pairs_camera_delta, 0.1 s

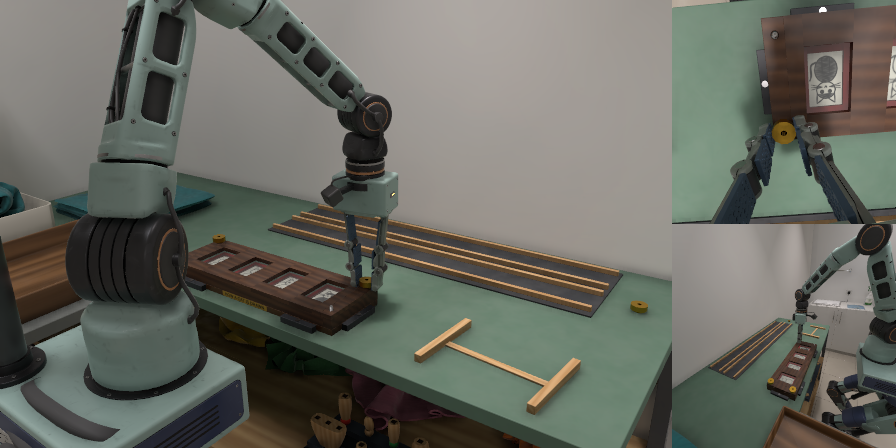R 53 89 1056, 3 93 35, -89 -14 44, 26. Base. Camera 512, -3 -94 -35

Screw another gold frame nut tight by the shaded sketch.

rotation rx=+0.3 ry=+7.6 rz=+2.8 grip=+12 | base forward=+0 left=+0 turn_left=+0.0
